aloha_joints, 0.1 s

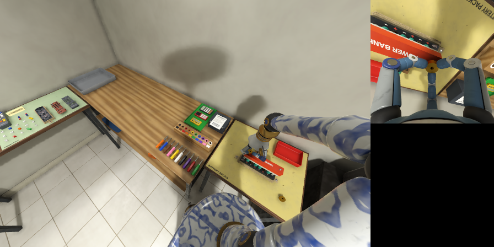R joints 17 24 37 116 -20 46 -52, 451 98 892, 0 0 -100, 11 99 0, 21, tips 0 -19 131, 16 9 131, -16 8 131. Torso joints 485. Base. Camera 2 196 1504, 51 38 -77, 59 -81 0
[0.299, 0.421, 0.651, 2.018, -0.352, 0.808, -0.903, 0.15, 0.000, -0.019, 0.131, 0.016, 0.009, 0.131, -0.016, 0.008, 0.131, 0.485, 0.000, 0.000, 0.000]

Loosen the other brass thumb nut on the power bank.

[0.389, 0.451, 0.766, 2.022, -0.423, 0.824, -1.345, 0.04, 0.000, -0.014, 0.128, 0.010, 0.004, 0.127, -0.009, 0.005, 0.127, 0.485, 0.000, 0.000, 0.000]
